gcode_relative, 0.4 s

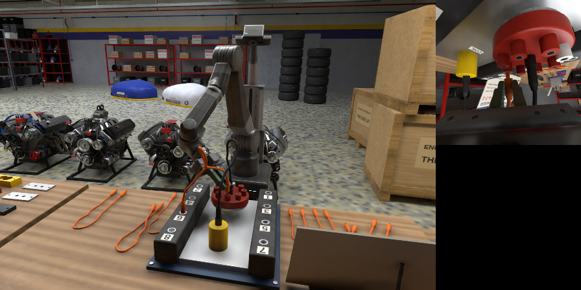R 555 -4 158, 40 71 -58, -87 49 -1, 14. Base. Camera 1448 170 577, -93 -21 -29, -22 98 1

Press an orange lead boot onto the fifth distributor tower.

G91 G1 X-0.1 Y0.3 Z-9.7 A0.0 B0.0 C0.0 S0.0
